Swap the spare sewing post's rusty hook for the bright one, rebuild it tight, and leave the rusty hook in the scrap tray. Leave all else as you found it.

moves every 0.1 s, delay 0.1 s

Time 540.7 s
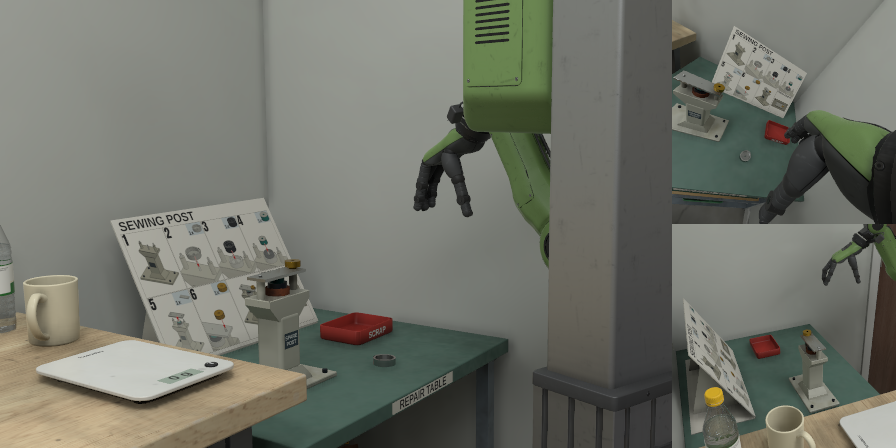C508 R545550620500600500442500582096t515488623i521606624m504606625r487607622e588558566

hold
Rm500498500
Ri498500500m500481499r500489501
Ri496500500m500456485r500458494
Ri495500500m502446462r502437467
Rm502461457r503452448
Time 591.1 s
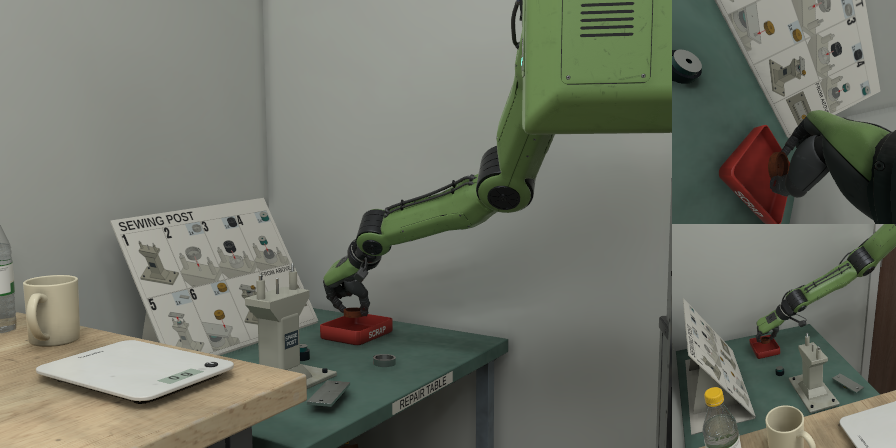C508 R506610684525587543415499553022t515520624i515570625m506545563r490543556e570538612

Rt500507499i501493499
R500501500500499500500t500506499i501495499m500499502r500500501
R500509499500497500500i501494499r500499502
R501517498500496500500m500499503
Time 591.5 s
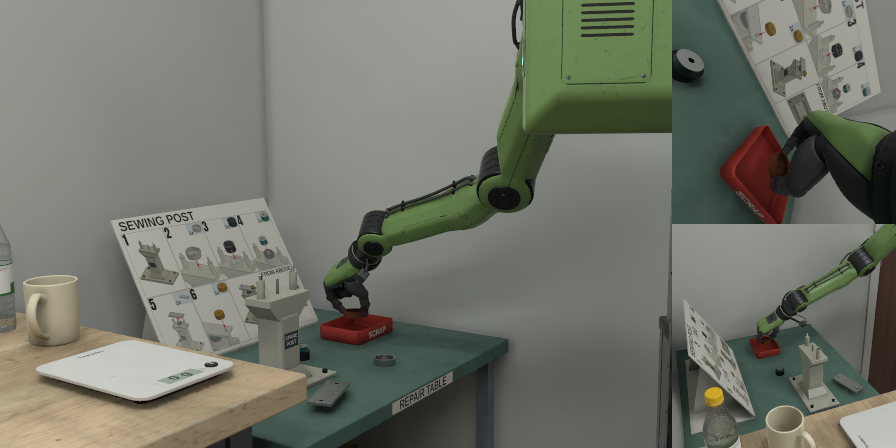C508 R506610684525587543415498553023t514520624i515571625m506545563r490543556e570538612

R501518498500496500500r500499502
R501515499500496500500
R501511499500497500500
R500507499500498500500
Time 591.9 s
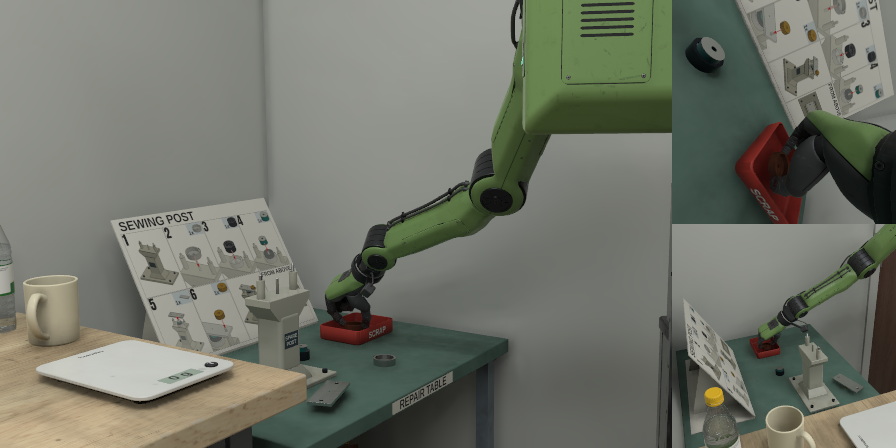C508 R507617684522587544412498547022t514520624i515571625m506544566r490542559e567539610

R500505499
R500503500
hold
hold
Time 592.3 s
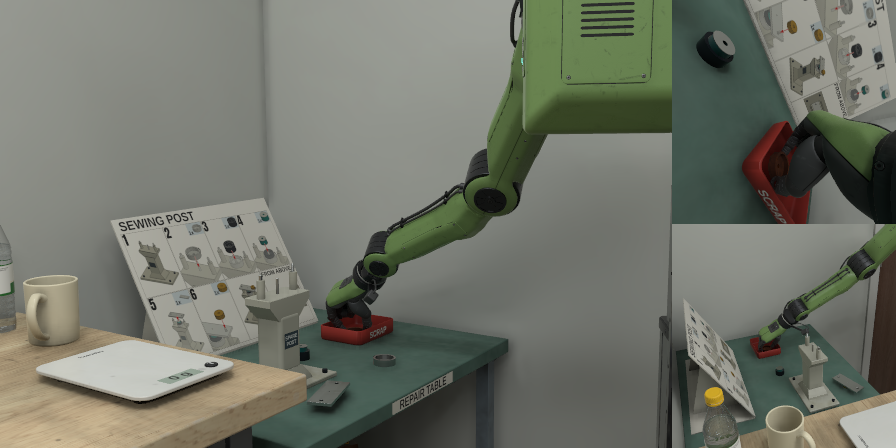C508 R507620683521587545411498545022t514520624i515571625m506544566r490542559e565539610

hold
Rt500503500i500497500
R500498500t500499500i500499500
R500496500t500499500i500501500
R500493499500501500500t500497500i500503500
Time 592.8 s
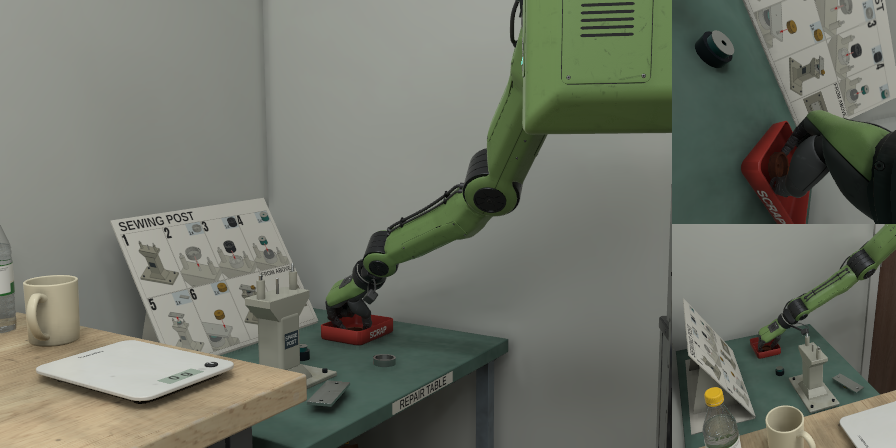C508 R507620683521587545411498546023t514519624i515571626m506544566r490542559e565539610

R500489499500502500500t500497500i500504500
R500486499500503500500t500493500i500508500m500500502r500499502
R501483495500503500500t500493500i500509500m500500505r500499504
R504482488t501495500m500500506r500499505
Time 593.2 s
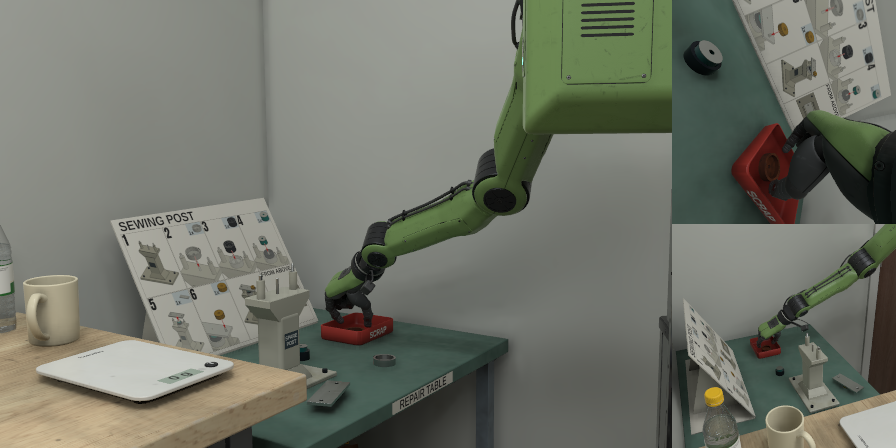C508 R507614683523587544413498548033t514514624i515578626m506544568r490541560e568539611

R509487474500497500500r500500504
R513493461500491500500m500500503r500500503
R515497454500486500500
R515499453500484500500
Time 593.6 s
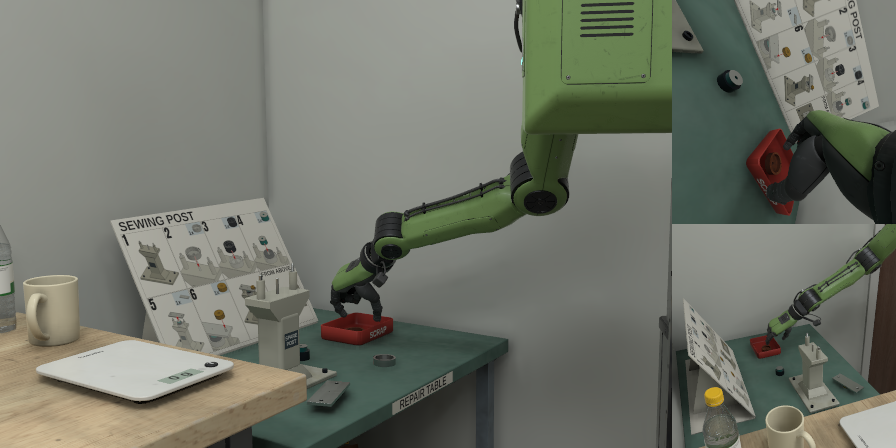C508 R510609673520587546410498544038t515510624i515583626m506544573r490540565e583539611

R514501454499483500500
R513502457499483500500
R513502458500482500500
R514503460500482500500
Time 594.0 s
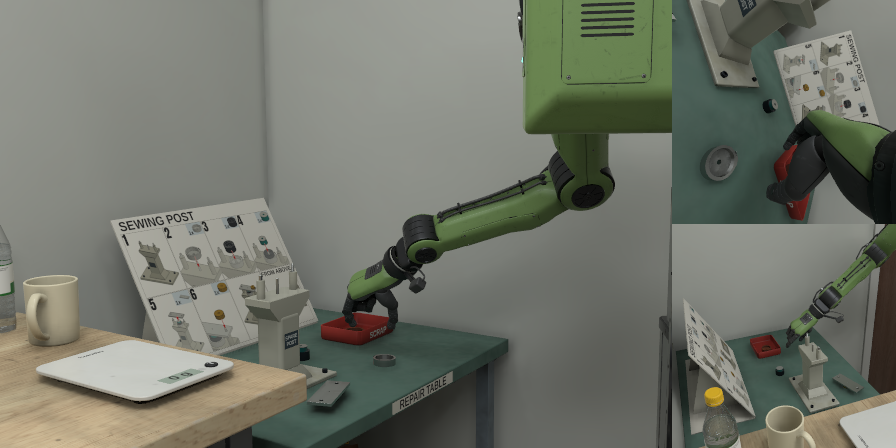C508 R516609652507587549402498517038t515510624i515583626m506544574r490540566e600537610

R513508464500485500500
R510512470499488500500
R506511482500493500500
R503508493
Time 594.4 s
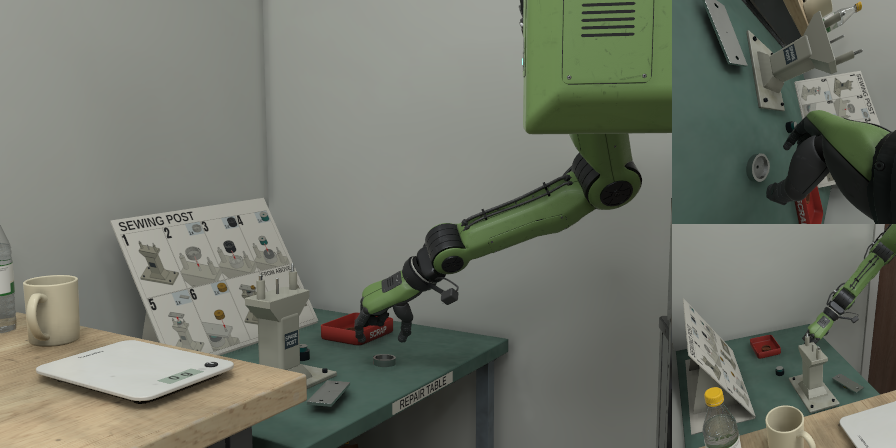C508 R520612638497587550400498497038t515510624i515583626m506544574r490540566e609537606

R501504499
hold
hold
hold
hold
